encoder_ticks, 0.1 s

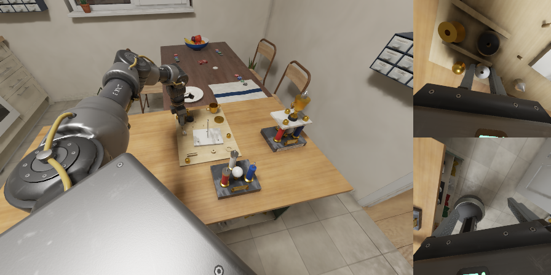R joints 127 40 -129 101 -72 25 145, 527 -352 265, 0 0 -100, 0 -100 0, 110. L joints 89 53 -125 56 -59 19 -105, 531 608 22, 0 0 -100, -39 -92 0, 31. Torso joints 762. Base. Head 41 48. Camera 110 52 636, 51 44 -74, 65 -76 0
3492,2498,585,3192,1230,2330,3703,110,3064,2646,626,2680,1372,2262,855,31,762,0,0,2048,2511,2592

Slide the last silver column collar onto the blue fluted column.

3492,2498,585,3193,1230,2330,3703,110,3086,2654,626,2697,1355,2256,856,25,762,0,0,2048,2511,2592
